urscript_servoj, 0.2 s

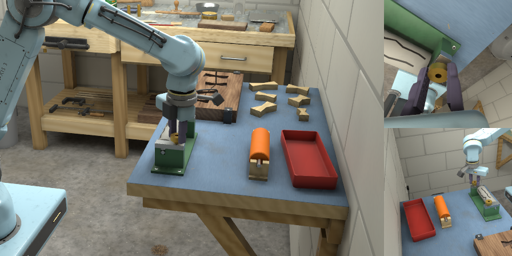R joints -31 20 -23 97 -12 76 118, 523 114 91, -1 1 -100, 72 -70 -1, 27. Torso joints 370. Camera 683 -867 571, -12 90 -42, 99 15 3
servoj([-0.5400, 0.3562, -0.4009, 1.6926, -0.2128, 1.3308, 2.0608])
rq_move(160)
set_torso([0.370])

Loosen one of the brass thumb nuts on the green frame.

servoj([-0.4673, 0.3520, -0.2954, 1.6806, -0.2484, 1.3298, 1.6332])
rq_move(255)
